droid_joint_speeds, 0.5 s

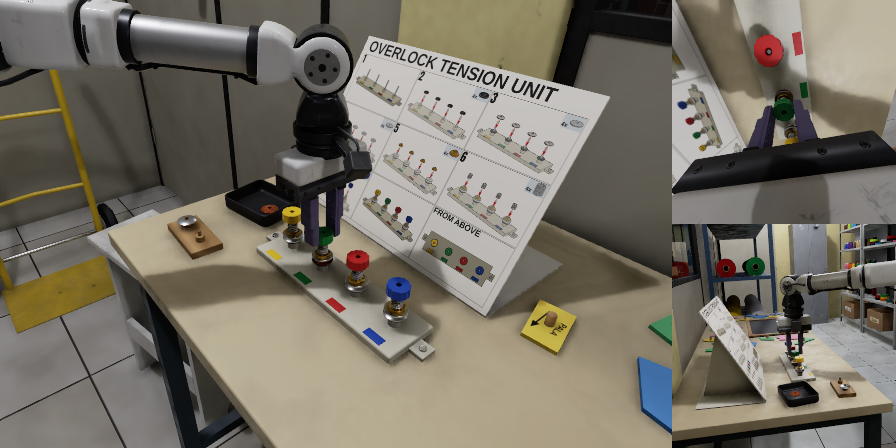R joints -53 93 95 90 87 84 -131, 794 71 76, 1 -1 -100, -100 -5 -1, 27. Torso joints 596. Camera 478 -342 417, 54 65 -54, 78 -62 3

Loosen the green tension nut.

[0.00, -0.03, -0.01, 0.00, 0.03, 0.02, -0.41, 0.65, 0.005]
